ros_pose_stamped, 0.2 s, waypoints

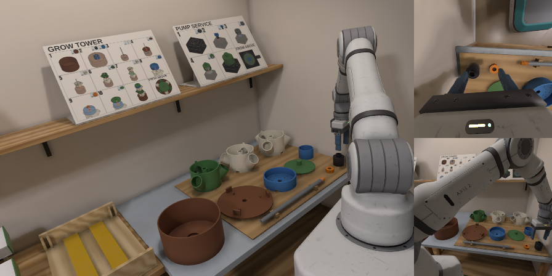R 361 -559 132, -1 1 -100, 0 100 1, 70. Camera -108 612 698, 71 -61 -36, -69 -71 -16
pose: {position: {x: 0.3607, y: -0.5589, z: 0.1322}, orientation: {x: 0.000, y: -1.000, z: -0.007, w: 0.004}}
gripper: {position: 0.0700}

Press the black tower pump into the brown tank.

pose: {position: {x: 0.3814, y: -0.5879, z: 0.1000}, orientation: {x: 0.000, y: -1.000, z: -0.003, w: 0.002}}
